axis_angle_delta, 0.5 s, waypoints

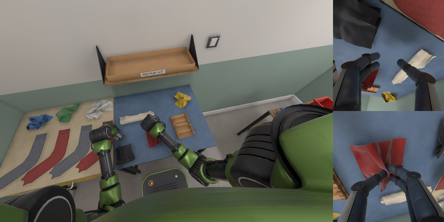R 417 -15 862, 7 21 -98, -11 97 20, 0, tips 0 -10 145, 12 4 147, -12 3 147. L 462 218 893, 9 -24 -97, 94 34 0, 38, tips 0 28 146, 12 -27 147, -12 -27 147. Base. Camera 99 -15 1669, 51 -12 -85, -23 -97 0

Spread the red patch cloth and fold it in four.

right position: 1.2 -0.2 4.3; rotation: 0.39 -0.63 0.66 7.8; thumb: 0.0 2.9 -1.7; index: 0.0 -2.3 -1.3; middle: 0.0 -2.3 -1.3
left position: 0.0 0.0 0.0; gripper: 3.8; thumb: 0.0 0.0 0.0; index: 0.0 0.0 0.0; middle: 0.0 -0.1 0.0
